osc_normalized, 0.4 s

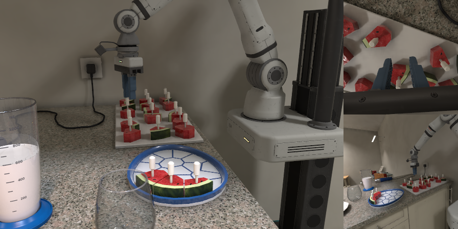R 554 56 113, 0 1 -100, 41 -91 0, 28. Camera 581 1024 323, -16 -95 -28, -99 17 -1

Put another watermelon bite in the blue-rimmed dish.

[0.031, -0.486, -0.043, 0.000, 0.000, 0.000, 0.49]
